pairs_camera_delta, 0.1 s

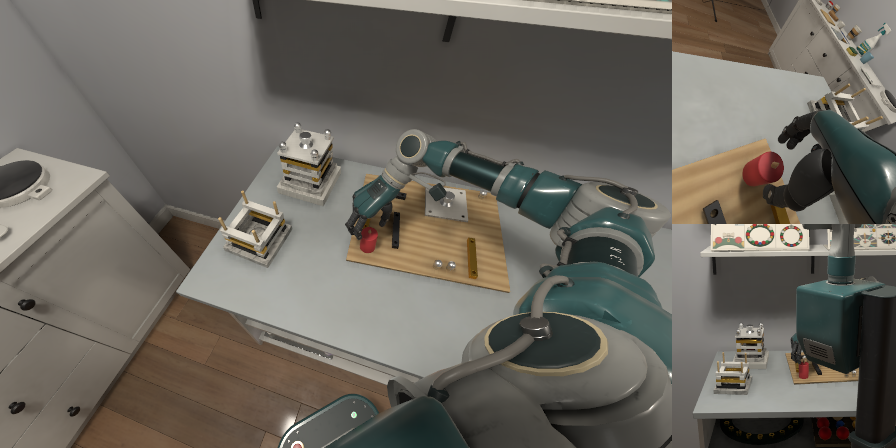R 86 9 703, 1 60 80, -89 37 -26, 56, tips 15 11 125, 24 82 126, 6 82 125, -9 41 66, -22 39 59. Base. Head -26 54. Camera 673, 0 -59 -81

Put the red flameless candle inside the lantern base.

position x=+1 y=+14 z=+14 grip=-1 thumb thumb_x=+0 thumb_y=+0 thumb_z=+0 index index_x=-1 index_y=+1 index_z=+0 middle middle_x=-1 middle_y=+0 middle_z=+0 ring ring_x=+0 ring_y=+0 ring_z=+0 little little_x=+0 little_y=+0 little_z=+0 | base forward=+0 left=+0 turn_left=+0.0
